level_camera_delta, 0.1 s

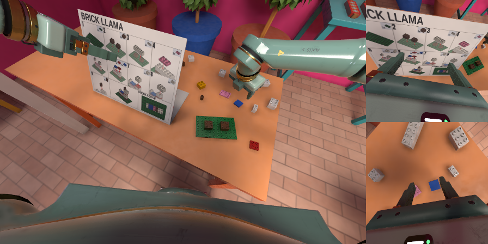R 251 391 358, 33 92 22, 58 -1 -82, 62. L -236 201 338, 41 71 57, 81 0 -58, 110. Base. Camera 453, 0 88 47, 100 0 0

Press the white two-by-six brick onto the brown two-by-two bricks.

R540503537502527499500 L500500500 B500500500
